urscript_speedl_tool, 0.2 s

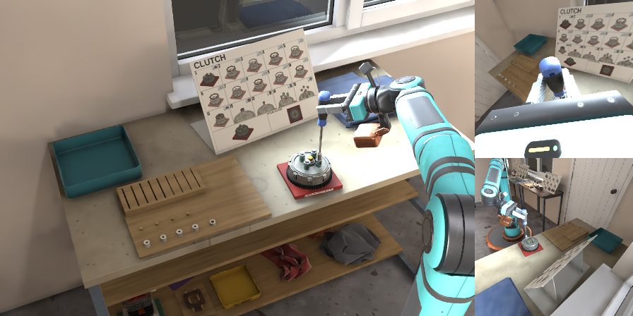R 210 827 1179, -83 38 41, 44 -1 90, 33. Camera 1103, -2 65 76, 100 2 0

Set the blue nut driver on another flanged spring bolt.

speedl(in_tool([-0.001, 0.001, -0.003, -0.59, 0.03, 0.24]), a=5)
rq_move(255)
